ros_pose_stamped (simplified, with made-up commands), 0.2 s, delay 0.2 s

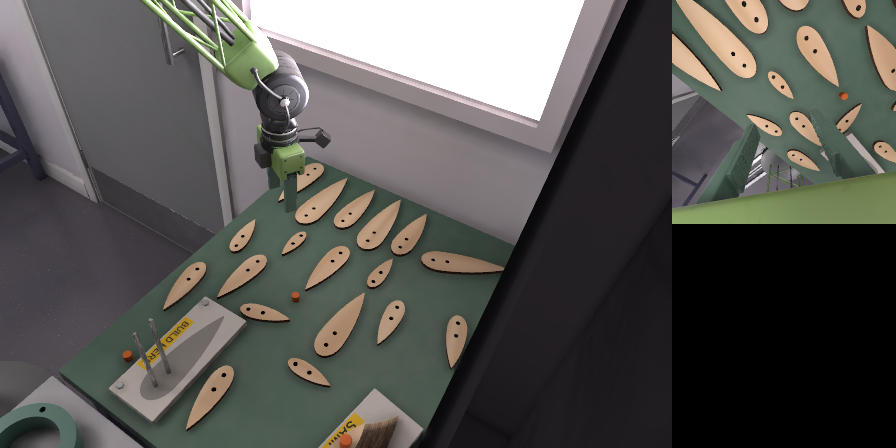R 822 129 151, 0 0 -100, 37 -93 0, 67. Camera 814 -639 827, 11 71 -70, 99 -11 4
pose: {position: {x: 0.8219, y: 0.1286, z: 0.1512}, orientation: {x: 0.982, y: 0.191, z: 0.000, w: 0.001}}
gripper: {position: 0.0670}

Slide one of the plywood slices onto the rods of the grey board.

pose: {position: {x: 0.8531, y: 0.1803, z: 0.0901}, orientation: {x: 0.946, y: 0.324, z: 0.002, w: 0.002}}
